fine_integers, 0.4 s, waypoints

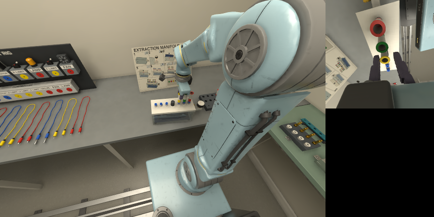R 399 -29 201, 0 0 -100, -99 14 0, 29. Base. Head -15 52. Camera 13 165 607, 60 -16 -79, -26 -97 0
39937,-2946,20116,-20568,23700,-21,2871,0,0,0,-2620,9058

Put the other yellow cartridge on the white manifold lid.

40419,-4915,25711,-20576,23701,-35,2872,0,16,-2,-2616,9059
